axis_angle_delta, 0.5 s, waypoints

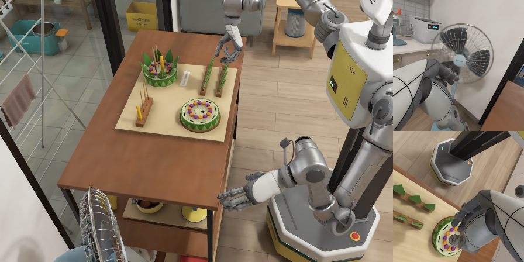R 517 -295 241, 64 -3 -76, -66 49 -57, 15, tips 16 35 134, 25 66 135, 7 66 135, -10 43 72. L 601 341 228, 50 -53 -68, -78 -62 -9, 104, tips 9 10 133, 25 -112 135, 6 -113 135, -11 -113 131. Camera 793 961 1155, -9 -68 -73, -99 16 -3

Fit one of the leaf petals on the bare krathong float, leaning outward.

right position: -5.4 -1.3 -7.2; rotation: -0.48 0.84 0.26 20.9; gripper: 1.5; thumb: 0.0 0.0 0.0; middle: 0.0 0.0 0.1; ring: 0.0 0.0 0.0
left position: 0.0 0.0 0.0
